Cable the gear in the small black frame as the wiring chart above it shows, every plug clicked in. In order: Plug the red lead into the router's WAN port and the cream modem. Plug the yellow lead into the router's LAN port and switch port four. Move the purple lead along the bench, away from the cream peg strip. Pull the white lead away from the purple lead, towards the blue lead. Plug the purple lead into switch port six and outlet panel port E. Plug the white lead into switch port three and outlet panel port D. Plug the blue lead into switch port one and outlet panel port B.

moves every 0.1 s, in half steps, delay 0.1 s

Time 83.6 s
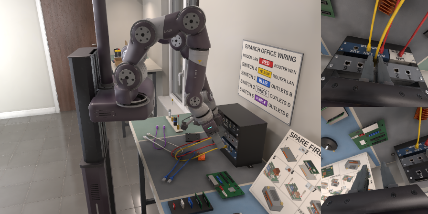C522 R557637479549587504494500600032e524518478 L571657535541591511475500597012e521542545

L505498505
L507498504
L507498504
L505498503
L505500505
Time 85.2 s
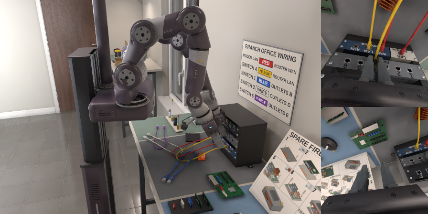C522 R557637479549587504494500600032e524518478 L572656536540591510475500597012e522542546

hold
hold
hold
L496498501500500500500
hold
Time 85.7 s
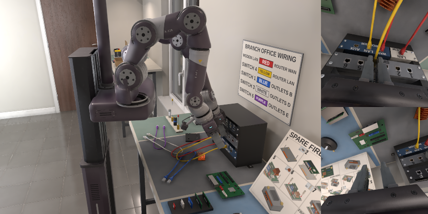C522 R557637479549587503494500600032e524518478 L572656536541591511475500597012e521542546

hold
hold
L499498502
hold
hold
hold
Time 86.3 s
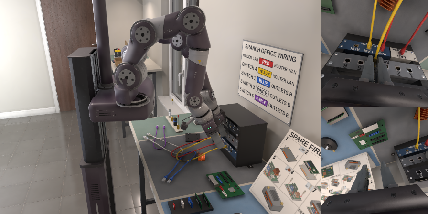C522 R557637479549587504494500600032e524518478 L572656536541591511475500597012e521542546

L498498501500500500510
hold
hold
L497500503
L492494502
L481476499
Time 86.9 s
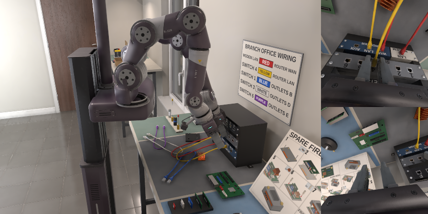C522 R557637479549587504494500600032e524518478 L573656536541591511475500597022e522542545

L470456496
L468440497
L469432500501500502510
L465432516498502509500
L458444537496506516500
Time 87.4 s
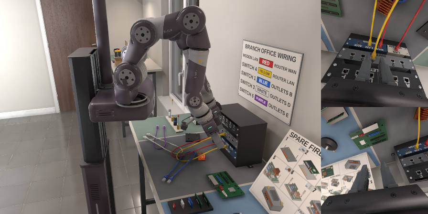C522 R557637479549587504494500600032e524518478 L566644535541591511475500597023e516530546

L456478566494510523500
L457512591489514526500
L462520602483514519500
L467514603480514510500
L473502601482512497500
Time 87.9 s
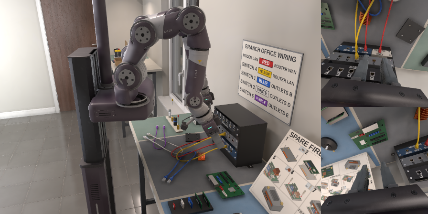C522 R557637479549587504493500600032e524518478 L556640552525597499484506599032e517520562

L480496599488510487500
L487490601498506480500
L493488606507502475500
L493488591512500478500
L492490573514498484500e452510520
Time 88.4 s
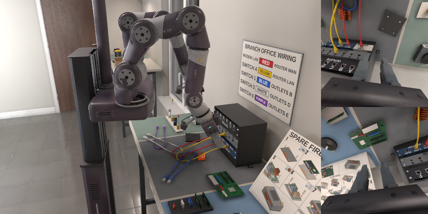C522 R556636480549587504493500600032e524518478 L552639579537592488494515599032e498524584

L491490557513498488500e479498512
L491492550514498492500e491494511
L490494546512498492500e498492509
Re500500500 L489494543513498494500e503490512
Re498500501 L492494531511498495500e502492508
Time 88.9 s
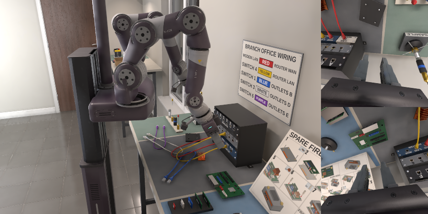C522 R557637480549587504494500600032e524518478 L549637595547588499494504600032e491524588

Le497500503
L497498503
hold
hold
B499500503
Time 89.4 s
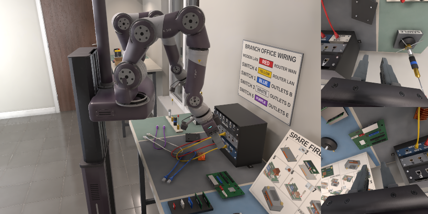C522 R557636480549587503494500600032e524518478 L549637599549587503493500600032e491524589

B496501512
B491502524
B487503537
B483504547
R494496502 B480505557
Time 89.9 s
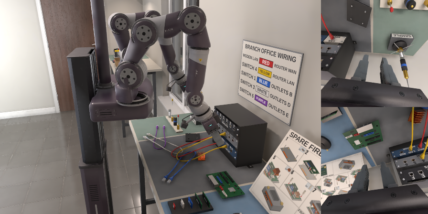C522 R557637487549587507487500599032e524518483 L541637606549587507487499599032e484524592

B477505564
B475505570
B473506576
B473506577
B472505577
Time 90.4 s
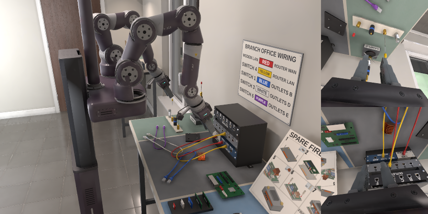C522 R551636519545587520460500592032e520517508 L503637629545587520460500592032e449524600

B473505576
B475505572
B477505565
L502498499 B479505558
B483504548
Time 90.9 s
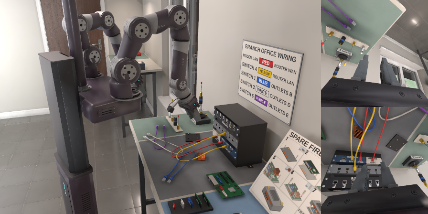C522 R538636544539587530439500579032e512518524 L465637639539587530439500579032e423524599

B487503538
B490502527
B495501514
hold
hold
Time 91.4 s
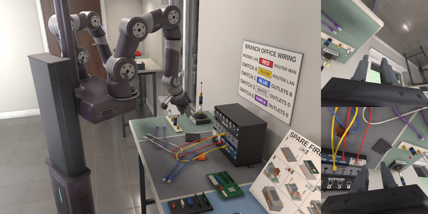C522 R529636556535587535429500571032e506518533 L445636641535587535429500571032e409524596

hold
hold
hold
hold
R499502525498490501500e488504510 L518510484498490501500e513512488
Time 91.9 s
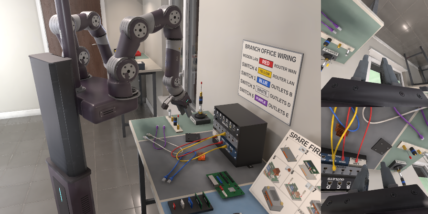C522 R530636556535587535429500571032e506518533 L445636641535587535429500571032e409524596

R503506555496482501500 L544524471496482501500e532522487
R505506569496476501500 L556532461494478502500e555520495
R504506574495474504500e499504519 L557532459494476502500e580510513
R504508580495472504500e496506516 L560536456494474502500e596512510
R505510590494468502500 L569542449494470502500
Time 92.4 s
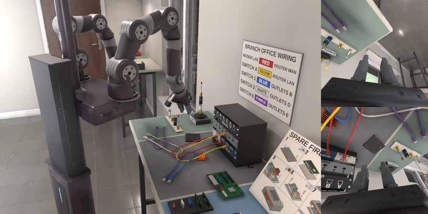C522 R530638570528589537419501558032e504519539 L456643634528589537419500559032e420527595

R505510598494466502500 L575546443494466502500
R504510603495464504500 L577546443492466502500
R505510598495466504500 L574544446492468502500
R505508582495470504500 L564538453494472500500
R501506570497474503500 L553532458496476499500
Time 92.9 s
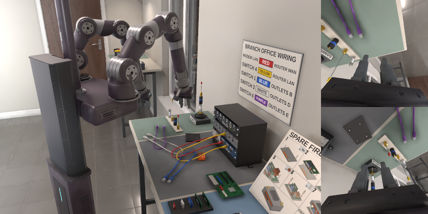C522 R532641597513591538405501531032e505525553 L475655621513591538405500532032e449535591

R499504563498478501500 L545528462496478499500
R501504556498480501500 L540524466496482499500
R502504545498484501500 L534520474496486499500
R501502525 L521512486498492501500
R498498509500498500500 L507504494498496501500
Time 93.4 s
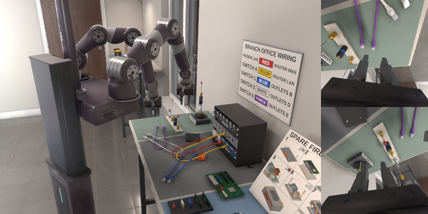C522 R532643614504593536401500510032e506533561 L489663611505593537401500513032e464544585

L498498499
L496496499499500498500
hold
hold
L498500501
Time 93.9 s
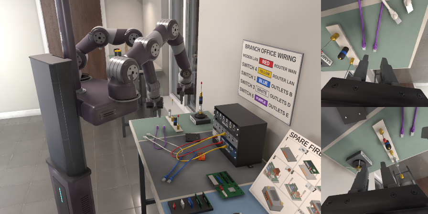C522 R532643614504593537401500510032e506533561 L489663611505593536401500512032e464544585

hold
hold
R497500497
hold
hold
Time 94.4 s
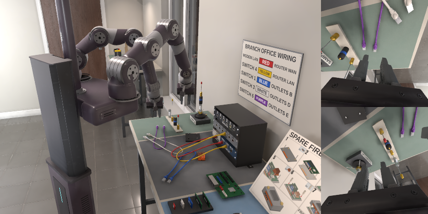C522 R532643614504593537401500510032e506533561 L489663611505593536401500512032e464544585

R498498499
hold
L498510501500498500500
L499530502500494500500
L499548504500490500500
L500556506500490500500
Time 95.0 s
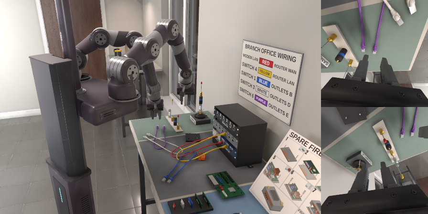C522 R532643614504593537401500510032e506533561 L489668612503593537400500509032e465547585

L499554504500490500500
L499544504500492500500
L499530502499494498500
L498512501
hold
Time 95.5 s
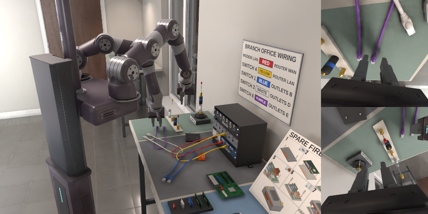C522 R532643614504593536401500510032e506533561 L489680613500593536400500501032e467560586

hold
hold
L498504501
L499508502
L499510502500502500500
L499508502
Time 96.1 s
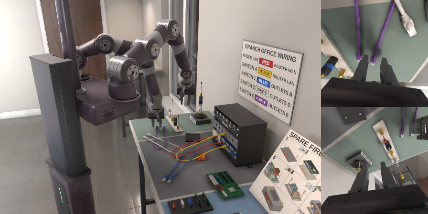C522 R532643614504593537401500510032e506533561 L490681613500593536400500501032e467561587

L499508502502502499500
L498508501
L498508501500502500500
L497506505
L498504507
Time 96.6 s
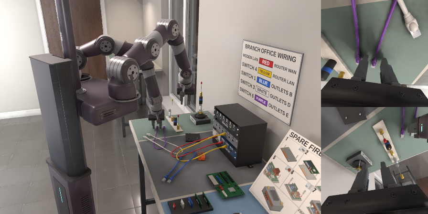C522 R532643614504593537401500510032e506533561 L490684614501593537400500503032e467564587

L498504507
L497504505
L497502505
L497502505
L497504505
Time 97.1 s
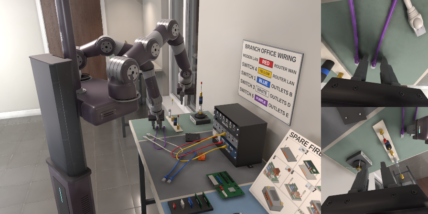C522 R532643614504593537401500510032e506533561 L490685616501593537400500503032e467566589

L497504505
L498498499
hold
hold
hold
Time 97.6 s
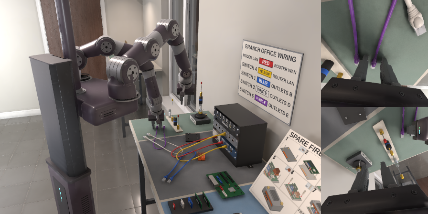C522 R532643614504593537401500510032e506533561 L489685616501593537400500503032e467566589

hold
hold
hold
L498498501500500500468
hold
hold
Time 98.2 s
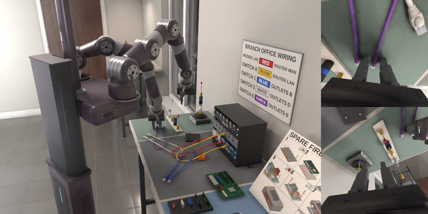C522 R532643614504593537401500510032e506533561 L490685616501593537400500503015e467566589

hold
L498496499
L498486499
L498478499
L498484499
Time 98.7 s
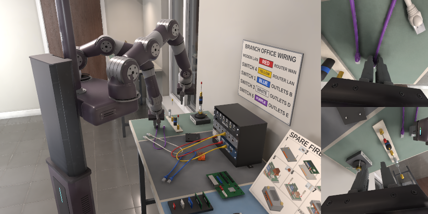C522 R532643614504593537401500510032e506533561 L490683616501593537400500503012e467563589

hold
hold
R474508503503498503500 L490498501500500492500
R446518509504496507500 L480496502501500481500
R422528510505494509500 L470494502501500473500
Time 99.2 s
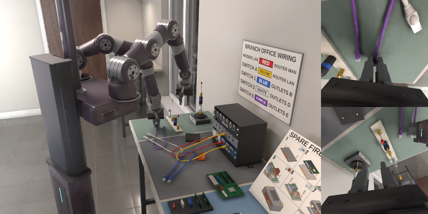C522 R529645614502593538400498509032e505533562 L489682616505593537400504503012e466563589

R407536508507494509500 L463494502499500467500
R402544501505494505500 L459496501498500465500
R412546490 L454498500498500465500
R429546477499500496500e482516516 L454498500499500467500e415516501
R447540467495500491500e485514513 L460496499498500470500e453508511
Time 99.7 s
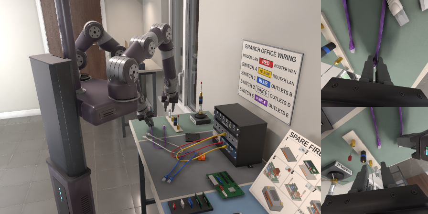C522 R506656614496591541400494505032e498538569 L480681617533587537406534503012e444564588

R465532466493500491500e484508511 L470498498497500476500e482506516
R477524471494500493500 L480498495499500482500e492506515
R489512484496500495500e491506505 L491498496499500490500e498504507
R496502493
hold
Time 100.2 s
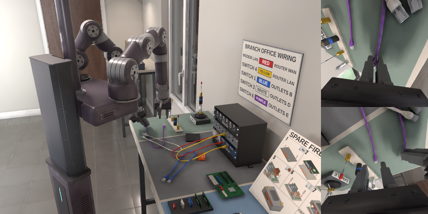C522 R500663608502593537400500505032e493542572 L475680617548580535413550502012e437565591

hold
hold
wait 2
L499498496
hold
hold
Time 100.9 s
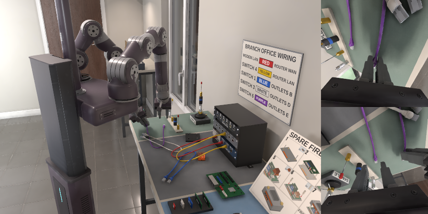C522 R500663608502593537400500505032e493542573 L475680616547581535413550502012e437565591

hold
R498518513500502500500
R498538530500504500500
R499552534500506500500
R500554529
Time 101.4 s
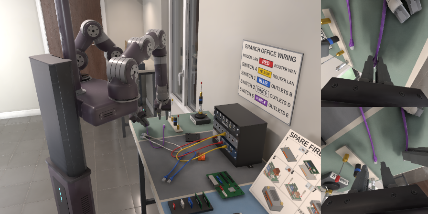C522 R500667611502593536400500507032e492546575 L474680616547581536413550502012e437565591

R499550519
R498542507502502499500
R498524501
hold
hold
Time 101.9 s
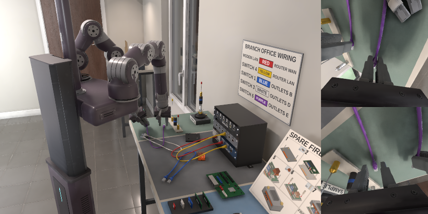C522 R500679616503593537400500509032e491559577 L475680616547581535413550502012e437565591

hold
R499500498
R498506501
R498510501
R499510502
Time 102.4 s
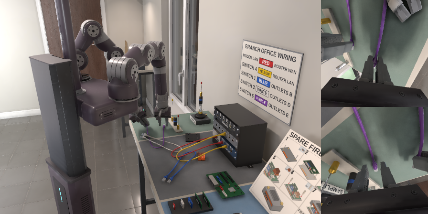C522 R499680616503593537400500509032e491560578 L475680616547581535413550502012e437565591

R501508502
R498508501
R498508501500498500500
R499506502
R501506504500500500500
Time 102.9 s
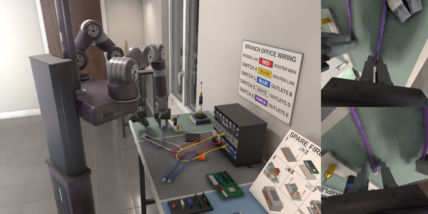C522 R499683617503593537400500509032e491563578 L475680616547581535413550502012e437565591

R501504504
R501504504
R499502504
R499502504
R501504504
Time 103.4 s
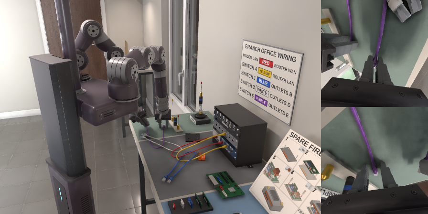C522 R500684619503593536400500509032e491565578 L475680616547581535413550502012e437565591

R501504504
R499498498
hold
hold
hold
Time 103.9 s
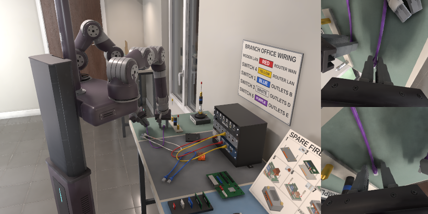C522 R500684619503593536400500509032e491565578 L475680616547581535413550502012e437565591

hold
hold
hold
R499498498500500500468
hold
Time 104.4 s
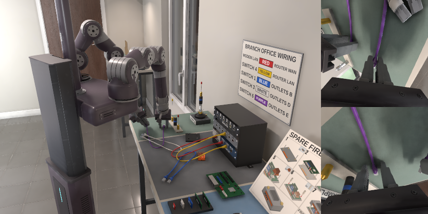C522 R500684619503593536400500509032e491565578 L474680616547581535413550502012e437565591

hold
hold
R497496497
R497486497
R498478499
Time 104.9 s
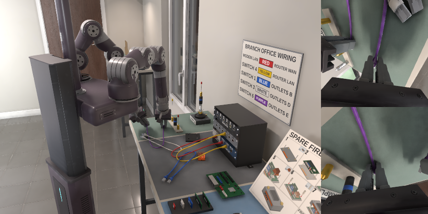C522 R500684619503593536400500509012e491565578 L475680616547581535413550502012e437565591

R499482498
hold
hold
hold
R484486511502492499500 L484486509502496501500
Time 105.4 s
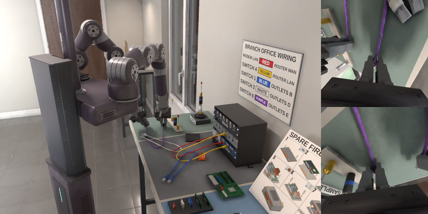C522 R500681619503593536400500509012e491562578 L474680616547581535413550502012e437565591

R471472523502484499500e490492503 L471472521505490503500e504472513
R463464529502482499500 L460464528505486503500
R461462530502480499500 L457462531505486503500
R461460532502480501500e488486503 L461462532505488503500e513462532
R464458533502482501500e491488496 L463460531504488505500e521460538
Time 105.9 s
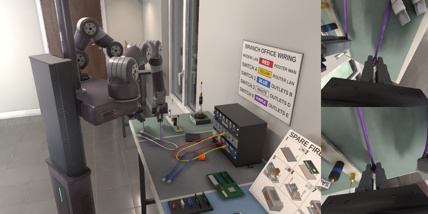C522 R493675625499593538400500495012e486557579 L467673622543580541413548497012e435558594

R466458533502484499500e488488495 L464460533503488503500e502460530
R468458532502484499500 L466458535503490503500
R468456534502486499500 L466458535503492503500
R468454534500488500500 L468456534501492504500
R472454533500490500500 L470456533501492502500
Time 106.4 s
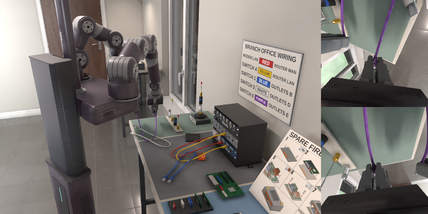C522 R484664635492592539402500480012e480550580 L458663631536581547412546490012e434547602

R476454532500492500500 L473454530501492502500
R477448527500492500500 L476450524499492504500
R478444519500494500500 L477446515500494506500
R484440509500496500500 L481440505500496506500
R488438501 L485440498500498506500
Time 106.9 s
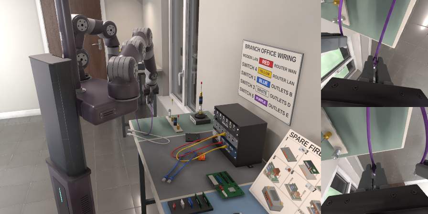C522 R477651643490592538404500473012e475542580 L450650638531582548411543484012e426534604

R490436494501498502500 L490440493500500506500
R493438490 L493440490500500506500
R497448488 L495448489499500504500
R497460490 L495460491
R498478494 L498478494501500502500
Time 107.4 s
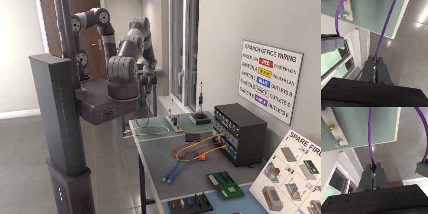C522 R474635642488592538404500471012e473530575 L447635637526584548409538483012e421519598

hold
hold
hold
hold
hold
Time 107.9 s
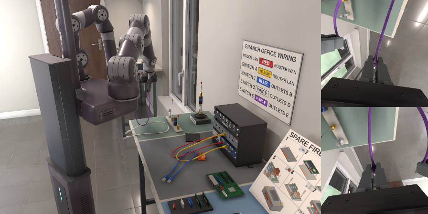C522 R474632642488592537404500471012e473528574 L447632637526584548409538483012e420516597

R498496494
R500496494
L501498496
hold
hold
